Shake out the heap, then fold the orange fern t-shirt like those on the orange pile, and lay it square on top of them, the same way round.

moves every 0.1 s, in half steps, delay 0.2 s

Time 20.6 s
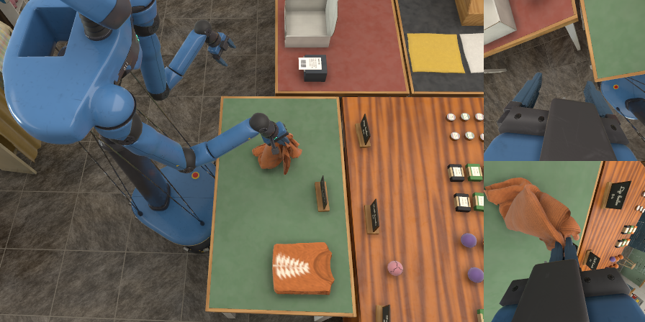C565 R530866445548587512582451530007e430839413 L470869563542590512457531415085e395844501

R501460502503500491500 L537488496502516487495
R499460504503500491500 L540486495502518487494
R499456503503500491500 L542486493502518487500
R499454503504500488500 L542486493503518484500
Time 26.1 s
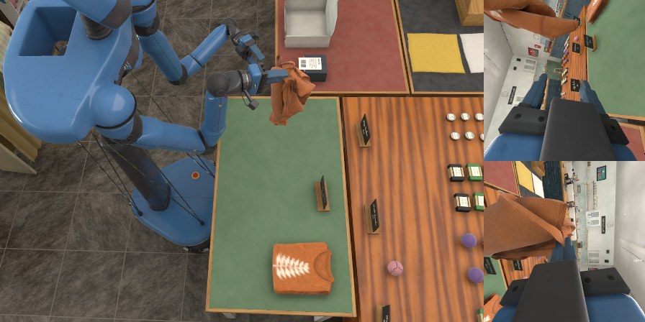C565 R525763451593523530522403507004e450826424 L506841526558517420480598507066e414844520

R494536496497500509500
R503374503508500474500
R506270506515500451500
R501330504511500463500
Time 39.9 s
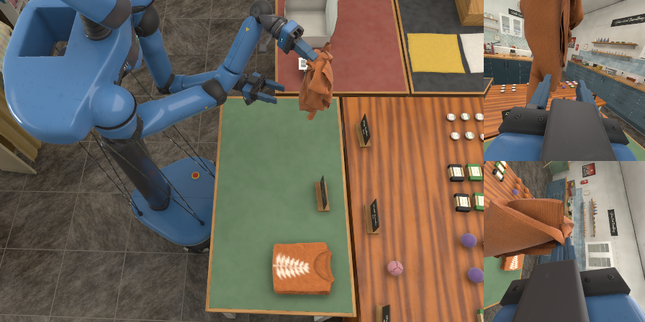C565 R546746452570521432515402485004e462791456 L522800458585483450450500414051e404845509

L500498500500500500506
hold
hold
hold
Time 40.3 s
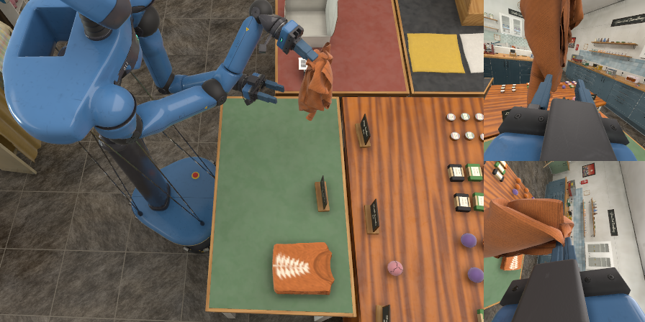C565 R546746452570521432515402485004e462791456 L522800458585483450450500414047e404845509

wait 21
L504496494
L511492490
L517488486
L518486486
L520486483
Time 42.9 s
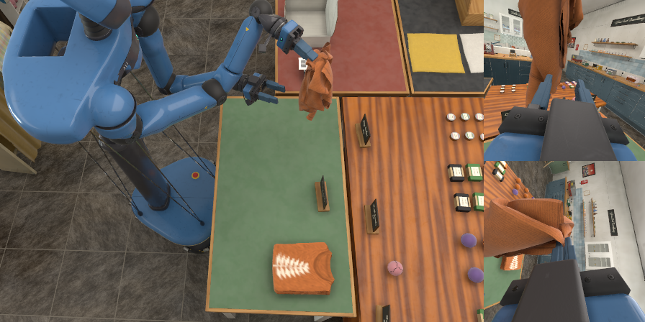C565 R546746452570521432515402485004e462791456 L523799457585482450450500414047e405845509

L521486480500498500500
L523486480
L525484481
L527486481
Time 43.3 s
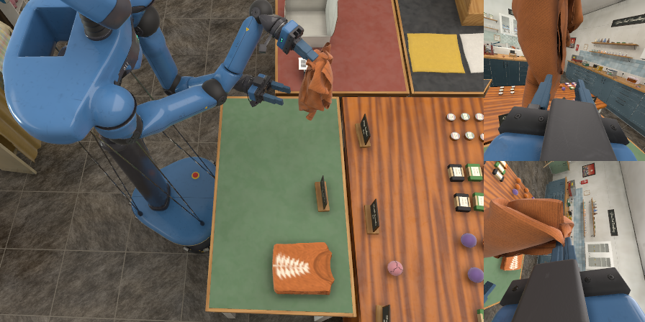C565 R546746452570521432515402485004e462791456 L528796453585483451450500413047e412845506

L529488478
L527488479500498500500
L527490481
L525492481
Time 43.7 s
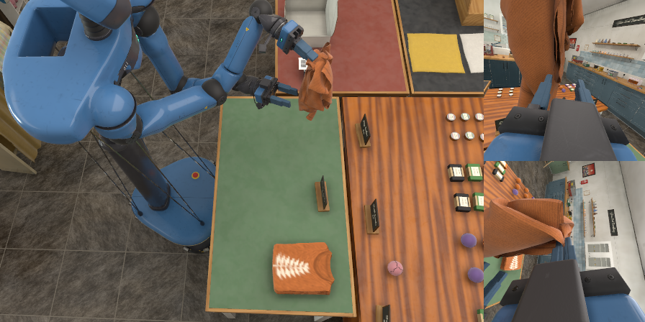C565 R546746452570521432515402485004e462791456 L534793448585482451450500413047e420843503

L526492483
L524494484
L522494484
L519496487
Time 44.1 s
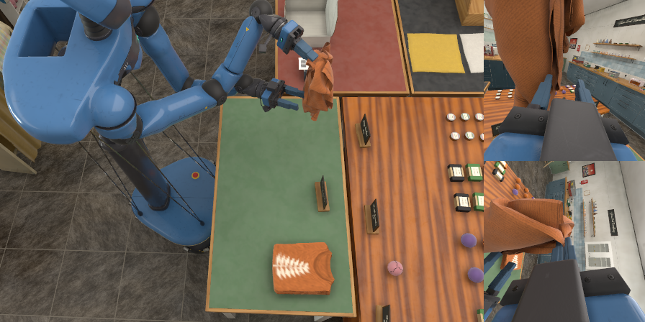C565 R546746452570521432515402485004e462791456 L540791444586482452451500413047e426842500

L515496489
L506498494
hold
hold
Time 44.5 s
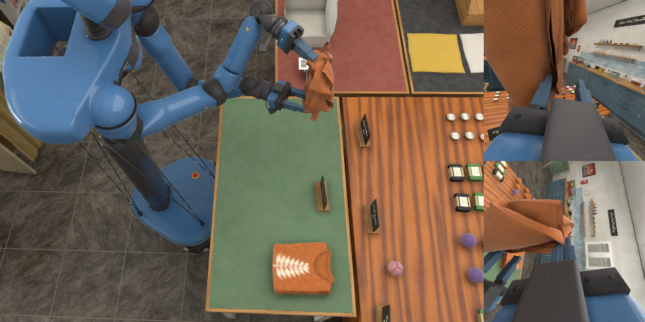C565 R546746452570521432515402485004e462791456 L545790441586482452451500413047e431840497

hold
hold
hold
hold
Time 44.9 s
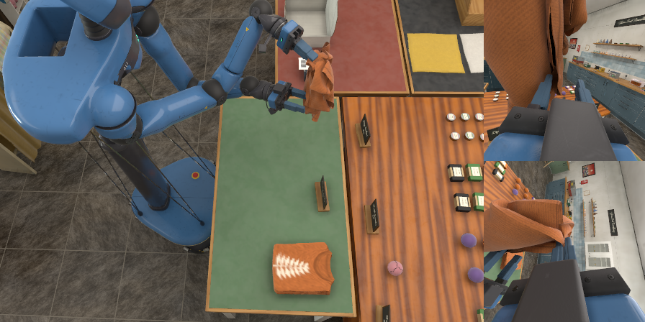C565 R546746452570521432515402485004e462791456 L545790441586482452451500413047e431840497

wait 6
L504502494
L510506486
L514508485
L515508487500500500491
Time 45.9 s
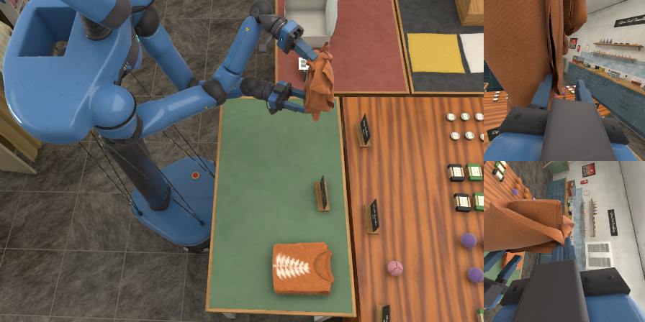C565 R546746452570521432515402485004e462791456 L545791440586483452451500413047e431840497

L513504489
L512502492500500500478
L509500495
L504500501500500500478
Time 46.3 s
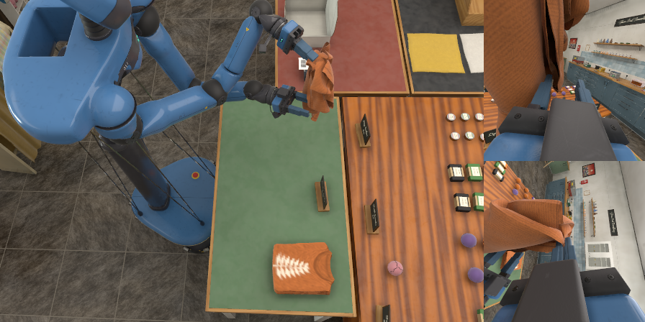C565 R546746452570521432515402485004e462791456 L549792437586482452451500413047e433839496

L503498503
L502498506500500500494
L502498506500500500494
L502500506
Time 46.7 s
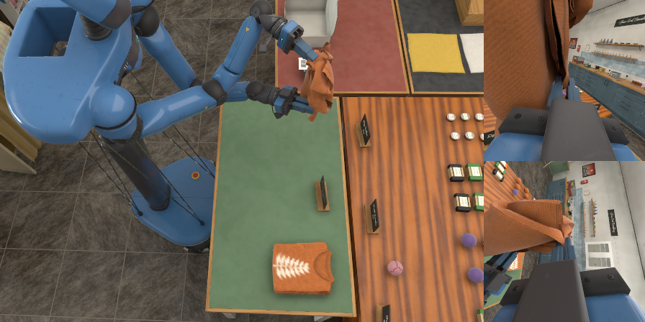C565 R546746452570521432515402485004e462791456 L550792437586482452451500413012e435838495

hold
hold
hold
hold
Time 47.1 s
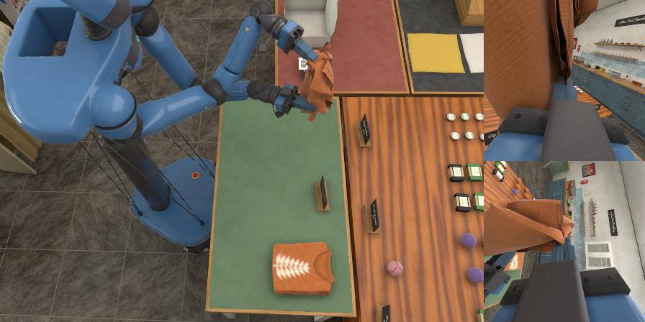C565 R546746452570521432515402485004e462791456 L551792438586482452451500413004e435838495

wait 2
R499498496499496498500 L497500503508500499500
R496498493499492498500 L492500509514500498500
R494500489500490500500 L490500514516498497500
R494502487500490500500 L490500516518498496500
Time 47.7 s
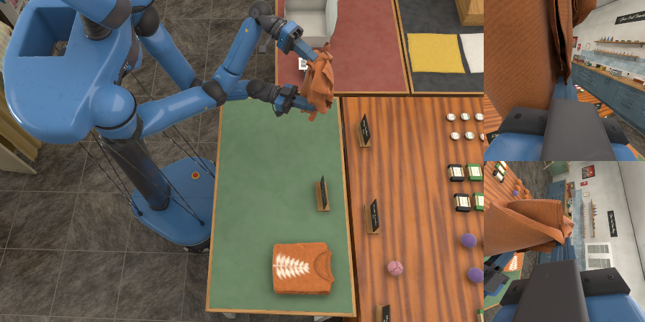C565 R546746452572521433515402486004e462791456 L551792439586484451451504413004e435838496

R494502487500490500500 L490500516522498497500
R494502487500488500500 L489500518524496496500
R494502487500486500500 L488500521524496496500
R494504487500486500500 L489500523524498496500
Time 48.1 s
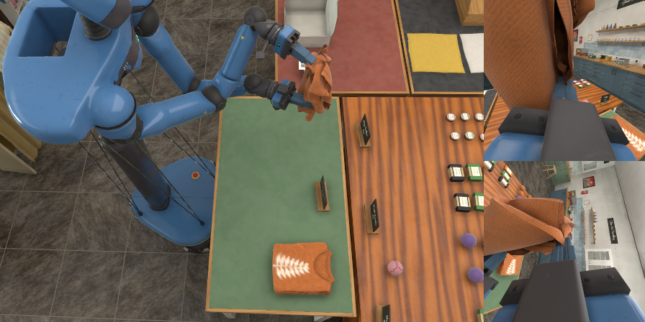C565 R545747449577521439517402487004e461796453 L548793442586489451453518414004e434839497

R491506486500486500500 L487500525526498496500
R489506487500484500500 L487500525528496495500
R489506487502484499500 L486500528530496494500
R489508487500484500500 L486498528530498494500
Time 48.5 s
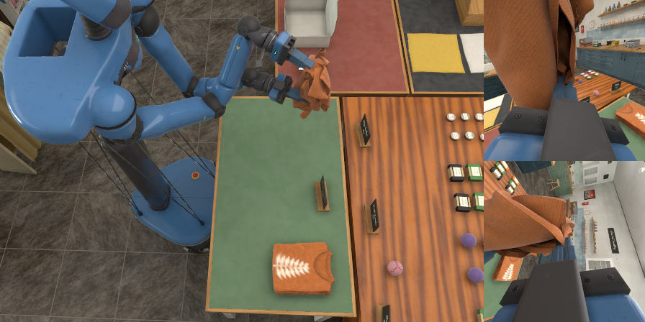C565 R543748446583521449518402489004e460801450 L546793448587496451456536418004e432840499

R489508487500482500500 L487498530530496496500
R489510487501482502500 L485500532530496496500
R487512487501482502500 L483498533532496494500
R486512488500482500500 L485498532532496494500
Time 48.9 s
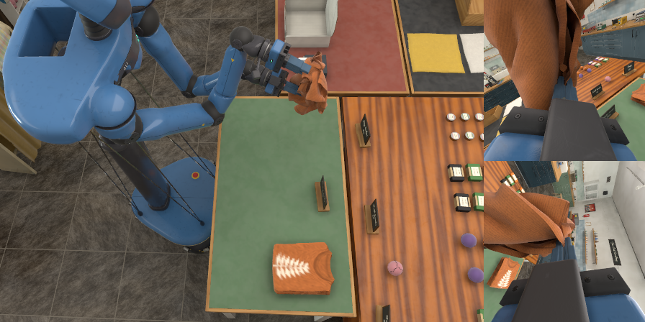C565 R541750443589522461520402491004e459807445 L543793454589504454460556428004e431840500

R486510488500482500500 L486496534532496496500
R486510490502484499500 L485490537532496496500
R487514492502482499500 L485484537530496494500
R489516491500482500500 L485480537530496494500
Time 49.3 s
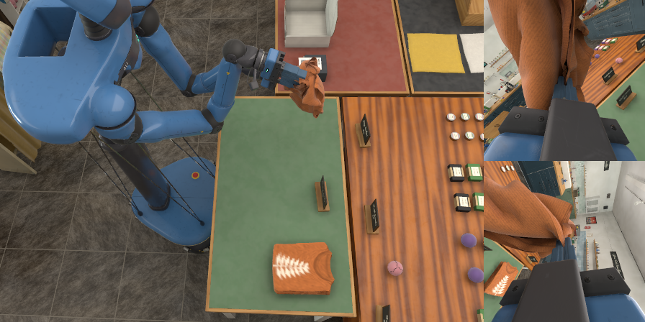C565 R538753441594523473522403494004e457812440 L539792462590512458464574443004e430841502

R487516492500482500500 L485476537532496496500
R485518492500484500500 L487472538530496496500
R483520493500484500500 L487468538528498495500
R483522493501484502500 L487466536528498495500
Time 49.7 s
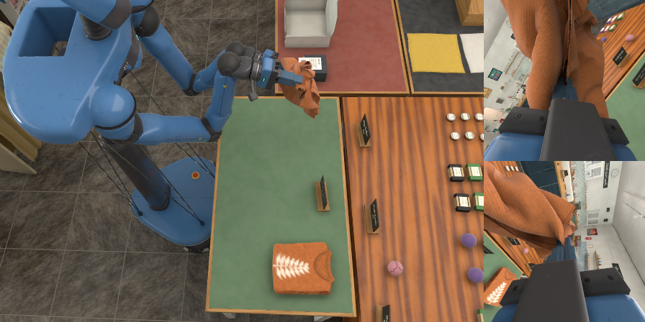C565 R535756439596523487522403497004e455818434 L536788470592517464469587462004e432840503

R484522495501484502500 L487464536528496495500
R486522496500486500500 L487464536526496496500
R486522496500486500500 L488466533524496496500
R486522496500486500500 L489466531522498497500
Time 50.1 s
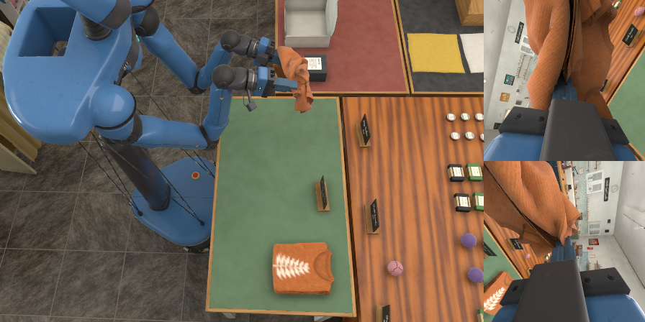C565 R532762438597524498524403500004e452823428 L533780479593521470473594481004e438838503

R487520498500488500500 L490466528522498497500
R487518498500490500500 L490468528520498498500
R487516498500490500500 L492472526518496498500
R489514499500492500500 L492476521514498498500
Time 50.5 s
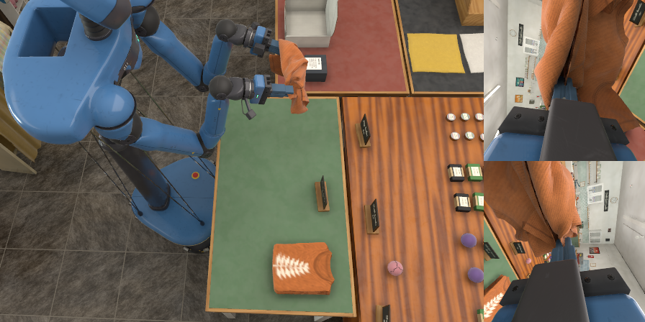C565 R529766437597524508524403502004e448828423 L531773485594523476475597497004e446834503

R495508497498496501500 L496486512508500498500
hold
R499500498500500500500 L499498503500498500500
hold
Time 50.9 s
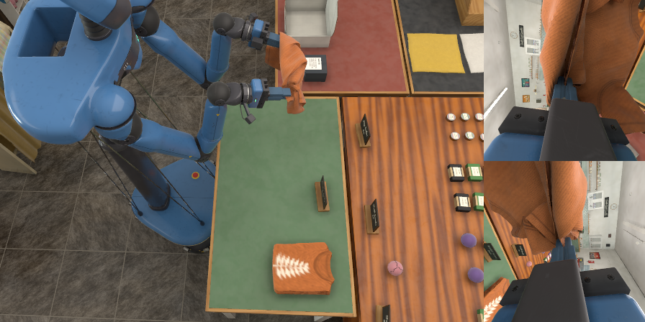C565 R527769437596524513524403503004e446830420 L529769489595524479477597506004e451831504

hold
hold
hold
hold
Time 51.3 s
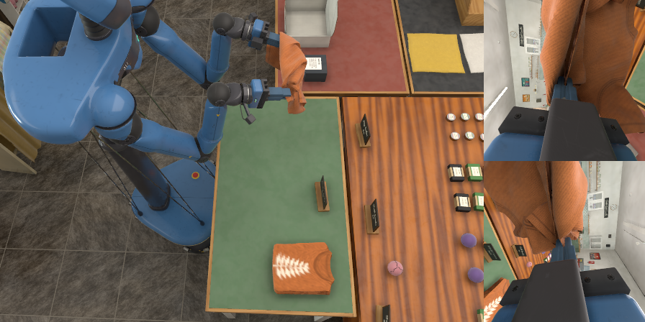C565 R527769437596524514524403503004e445830419 L529769489595524479476597505004e451831504

hold
hold
hold
hold
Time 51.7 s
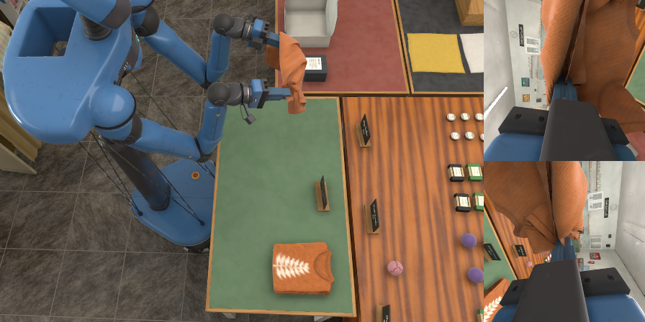C565 R527769437596524514524403503004e445830419 L529769489595524479476597505004e451831504

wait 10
R499498498500502500540
R499498498500502500540
R499500498498500501540
R499500498498500501540
R499498498500502500540
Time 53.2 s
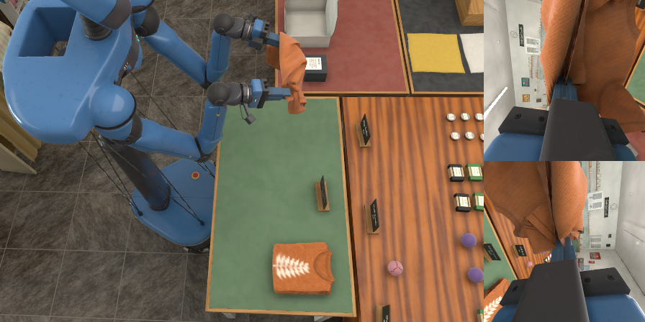C565 R527769437596524514524403503004e446830420 L529769489595524479476597505004e451831504

R500498500500502500534
R501500502
hold
R500500500
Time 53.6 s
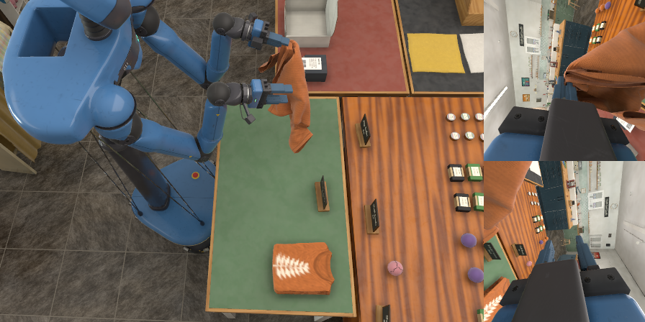C565 R527769437596524513524403503050e446830420 L529769489595524479476597505004e451831504

R492510488499496503500 L501496496
R484522471498492507500 L503494491501502502500
R480532458497492511500 L505494484501502504500
R476540453498490513500 L506494481502502506500
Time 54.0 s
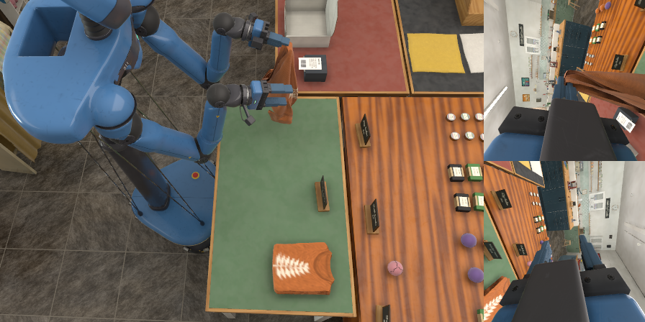C565 R526771435596526515525403504057e445831419 L530769489595524479476597505004e451831504

R473548450499488515500 L506492481502502506500
R473552450497488516500 L506490481502502506500
R471556451499486511500 L506492481502502508500
R470560453503482503500 L508492479502502508500
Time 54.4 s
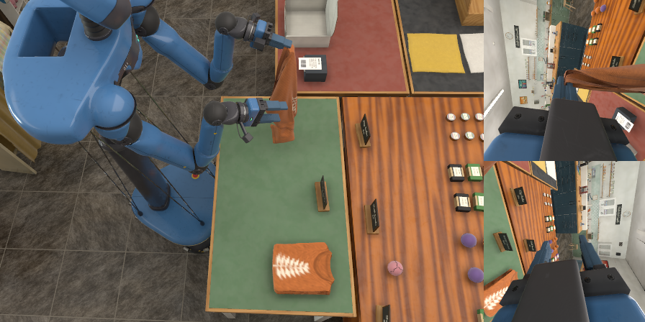C565 R521780425591536522535407508057e442834409 L531767485593529478472596507004e455828502

R470562453505482496500 L507490477502504506500
R470564453508482493500 L507488477501504508500
R470568453510480492500 L508488479501502508500
R472570454508480493500 L508490479502502508500
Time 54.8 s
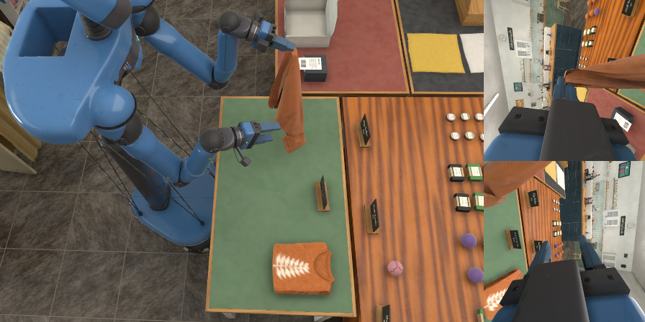C565 R515794414587536534535407511057e426841399 L533765480591534476467594509004e461824498

R474570460508480491500 L508490479502502508500
R475570464508480491500 L508490479502502506500
R476570466508482493500 L508492479502504506500
R477568468508484493500 L508492480502504506500
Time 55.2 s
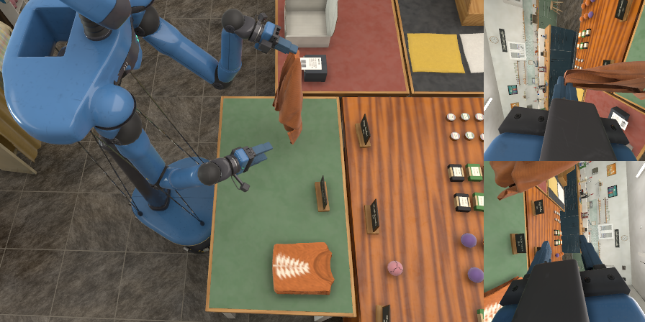C565 R509810404582528550527404509057e406845399 L535763475588540476462592511004e466818494

R479566473506484494500 L507490483500502506500
R482562477506486494500 L505492484500502506500
R485554480505488496500 L506492485502502506500
R487546485503488497500 L504494488
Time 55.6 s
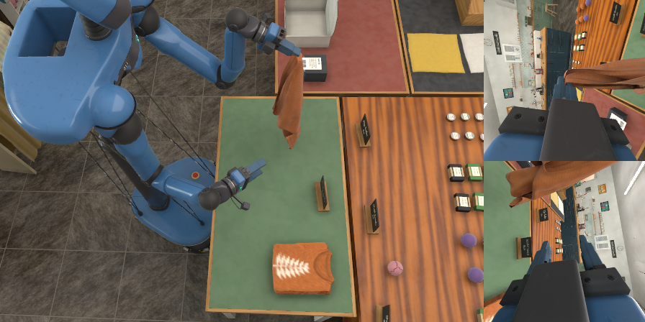C565 R504825397576521561521402507057e398845402 L537761471586544474458590513004e469814491

R491528490 L502496493501500502500
R497510497502498499500
L498498501
hold
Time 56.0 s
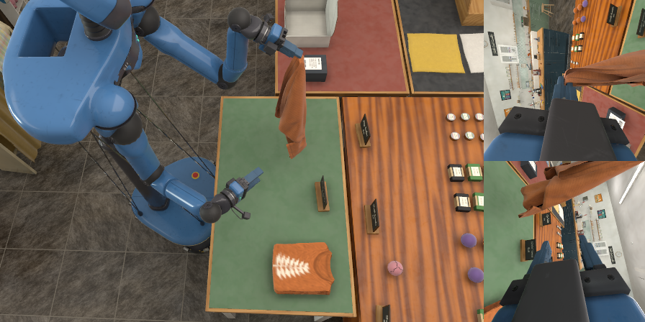C565 R501834394573517567518402505057e398845403 L538761468584547474455588514004e471811489

hold
hold
hold
hold
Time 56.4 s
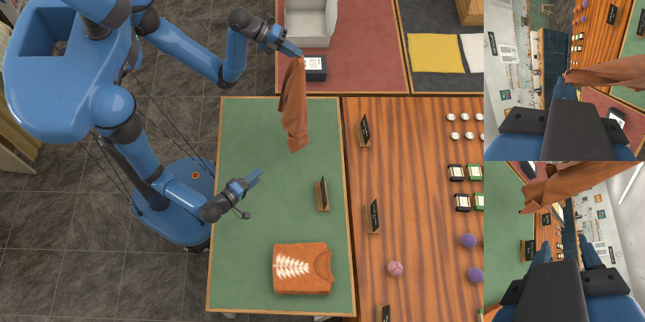C565 R501834394572517567518402505057e398845403 L538761469584547474455588514004e471811489

hold
hold
hold
hold
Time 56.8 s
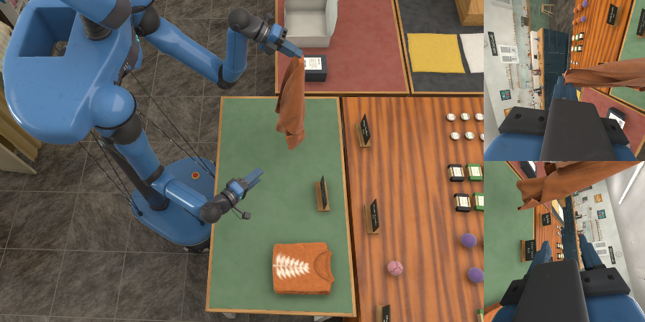C565 R501834394572517567518402505057e398845403 L538761468584547474455588514004e471811489

hold
hold
hold
hold
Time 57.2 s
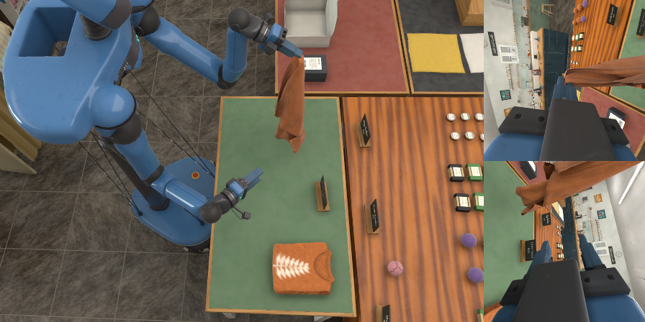C565 R501834394572517567518402505057e398845402 L538761469584547474455588514004e471811489

hold
hold
hold
hold
